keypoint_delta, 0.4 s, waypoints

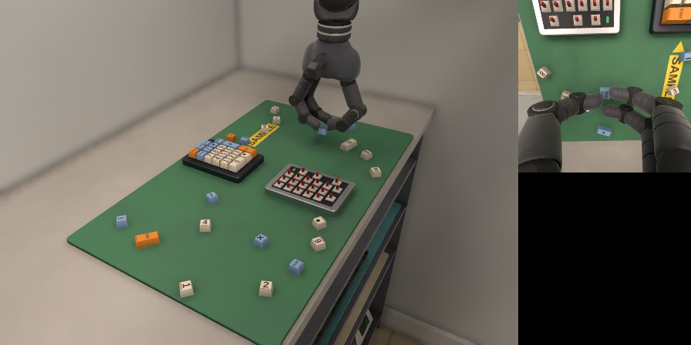R 131 399 770, 0 100 0, -80 0 59, 4, tips 0 -15 159, 15 16 161, -15 7 158. Base. Camera 458, -1 55 83, 100 1 0

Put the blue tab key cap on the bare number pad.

R442501413497500502503500496t500505497i500493496m500500500 B500500500
